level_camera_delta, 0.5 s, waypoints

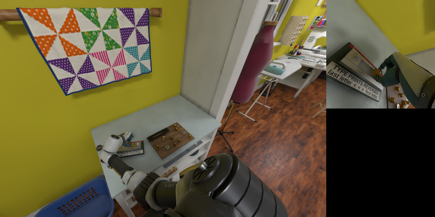R -226 709 509, 31 94 14, -18 -9 98, 6, tips 16 32 124, 16 61 125, 7 45 63, -10 42 56, -22 42 51. Base. Head -50 39. Camera 771, 0 63 78, 100 0 0

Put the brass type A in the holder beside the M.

R504507497500500500494t501510497i501490497m500499501r500500500l500500500 B500500500
